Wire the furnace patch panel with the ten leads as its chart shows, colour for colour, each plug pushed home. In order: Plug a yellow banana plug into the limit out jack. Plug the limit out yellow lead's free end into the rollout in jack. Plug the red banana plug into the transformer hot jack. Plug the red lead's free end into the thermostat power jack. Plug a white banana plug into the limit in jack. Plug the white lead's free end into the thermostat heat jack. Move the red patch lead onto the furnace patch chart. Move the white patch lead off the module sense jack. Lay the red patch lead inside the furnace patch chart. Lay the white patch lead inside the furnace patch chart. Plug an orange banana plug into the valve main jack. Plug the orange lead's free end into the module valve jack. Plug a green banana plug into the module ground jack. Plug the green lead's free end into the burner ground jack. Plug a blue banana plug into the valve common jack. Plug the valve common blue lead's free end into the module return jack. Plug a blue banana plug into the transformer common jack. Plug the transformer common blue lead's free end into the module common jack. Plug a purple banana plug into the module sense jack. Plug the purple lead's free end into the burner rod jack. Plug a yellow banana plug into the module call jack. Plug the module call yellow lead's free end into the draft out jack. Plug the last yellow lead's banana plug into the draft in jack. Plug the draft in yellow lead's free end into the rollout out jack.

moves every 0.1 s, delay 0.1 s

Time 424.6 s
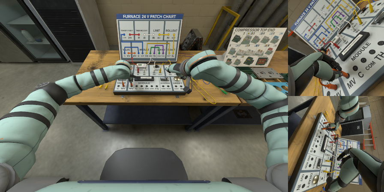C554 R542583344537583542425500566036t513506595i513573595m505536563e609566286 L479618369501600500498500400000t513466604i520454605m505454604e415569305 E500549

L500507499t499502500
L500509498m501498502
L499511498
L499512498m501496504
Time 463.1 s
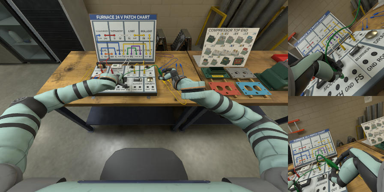C554 R521582345424547546552500586003t515527590i516547592m505537553e606587277 L465619367510597522498523403000t513467604i519459604m505449606e398574293 E500549

L500504500
L500505499
hold
hold
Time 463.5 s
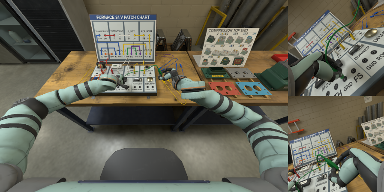C554 R521582346424547546552500586003t515527590i516547592m505537553e606587277 L465621367510597522498523403000t513467604i519459604m505449606e398576293 E500549

L500501499
hold
hold
hold
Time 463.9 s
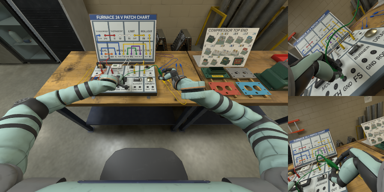C554 R521582346424547546552500586003t515527590i516547592m505537553e606587277 L465621367510597522497523403000t513466604i519459604m505449606e398576293 E500549

L499503499
L499506499
L500508499
L500508499
L499510499
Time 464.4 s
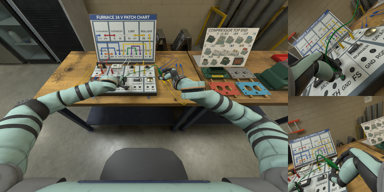C554 R521582346424547546552500586003t515527590i516547592m505537553e606587278 L465623367510597523498523403000t513466603i519459604m505449606e398577293 E500549

L499512499e502503500
L500508499
hold
hold
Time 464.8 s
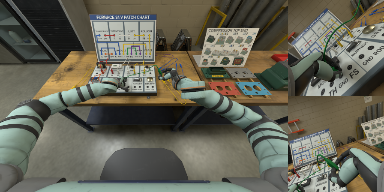C554 R521582346424547546552500586003t515527590i516547592m505537553e606587278 L465626367510597522497523403000t514465603i519458604m505449606e399578292 E500549

L499501499
L499499499
L499498499
L500498499t500495498i500498500m500505497
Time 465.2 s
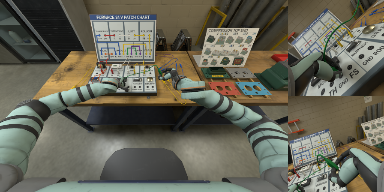C554 R521582346424547546552500586003t515527590i516547592m505537553e606587278 L465626367510597522497523403000t514465603i519458604m505449606e399578292 E500549

L500498499t499509500i502487501m500495498
Lt498518501i501484501m500489499
Lt498520501i501482501m500488499
Lt499514501m500491500
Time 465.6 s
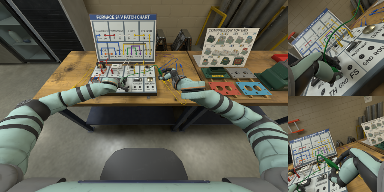C554 R521582345424547546552500586003t515527590i516547592m505537553e606587277 L465626367510597522498523403013t514472604i520448605m505444605e399578292 E500549

Lt500506500i500493500m500496500
Lm500499500
hold
hold
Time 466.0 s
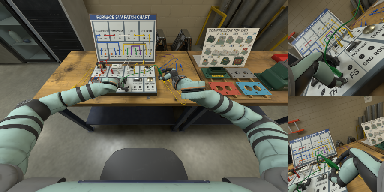C554 R521582345424547546552500586003t515527590i516547592m505537553e606587277 L465626367510597522498523403036t513485604i520436605m505436605e399578292 E500549

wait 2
L499495500497499501500t500495500i500505500m500504500
L499490501493499503500
L498485502490499505500i500505500m500504500
L498483502487499505500t500499500i500501500
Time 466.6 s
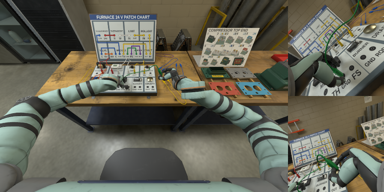C554 R521582345424547546552500585003t515527590i516547592m505537553e606587277 L464623367507599515498516401029t513481604i520440605m505439605e400575294 E500549

L499485502488500504500t500491498i499504499m500504499
L499488501492500504500t500499500i500502500m500501500
L499493500496500502500t500493499i499504499m500503499
Lt502482494i499510497m500509497
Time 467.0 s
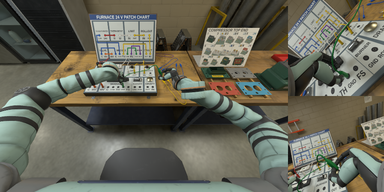C554 R521582345424547546552500585003t515527590i516547592m505537553e606587277 L464618368500600501498501400021t513477604i520443605m505442605e403568299 E500549

Lt500498500i500501500m500501500
L500498499t501491498i500505499m500505499
Lt499510503i501498502m500500502
Li501501501
